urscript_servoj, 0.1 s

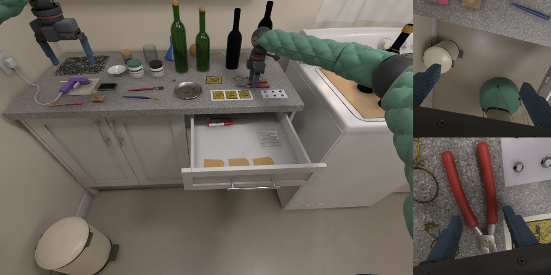R joints 85 34 -93 66 89 -83 -61, 991 -277 175, 0 0 -100, -100 -6 0, 58. L joints 91 60 -77 99 92 -103 39, 786 414 400, 0 0 -100, 0 -100 0, 110. Torso joints 702. Camera 146 -2 699, 67 -3 -74, -5 -100 0
servoj([1.4922, 0.5880, -1.6244, 1.1468, 1.5479, -1.4431, -1.0679]) # right
rq_move(121) # right
servoj([1.5812, 1.0467, -1.3474, 1.7299, 1.6074, -1.7926, 0.6873]) # left
rq_move(0) # left
set_torso([0.702])

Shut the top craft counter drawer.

servoj([1.5369, 0.6416, -1.6303, 1.2508, 1.5639, -1.4505, -1.0457]) # right
servoj([1.5854, 1.0463, -1.3456, 1.7303, 1.6100, -1.7974, 0.6887]) # left
set_torso([0.698])
